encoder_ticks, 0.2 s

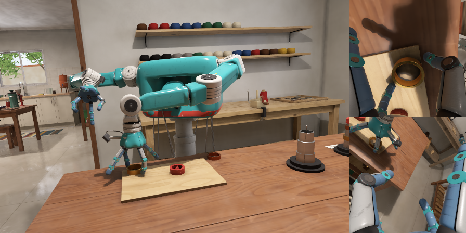R joints 40 82 -33 137 56 -50 133, 460 -245 216, 70 41 -58, 51 -86 1, 69, tips 0 -42 123, 96 0 109, 0 41 123, -94 0 111. L joints 79 7 -67 50 -108 84 -60, 534 -14 25, 4 -2 -100, -44 -90 0, 75, tips 0 44 123, 96 0 108, 0 -44 123, -96 0 108. Torso joints 430. Base. Camera 1135 363 319, -92 -34 -18, -33 94 -7
2498,2982,1674,3605,2687,1480,3557,69,0,-42,123,96,0,109,0,41,123,-94,0,111,2943,2125,1288,2616,817,3004,1368,75,0,44,123,96,0,108,0,-44,123,-96,0,108,430,0,0,2048

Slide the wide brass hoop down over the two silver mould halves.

2498,2982,1674,3605,2687,1480,3557,69,0,-41,123,96,0,109,0,41,123,-97,0,108,2945,2127,1289,2619,818,3006,1370,75,0,44,123,96,0,108,0,-44,123,-96,0,108,430,0,0,2048
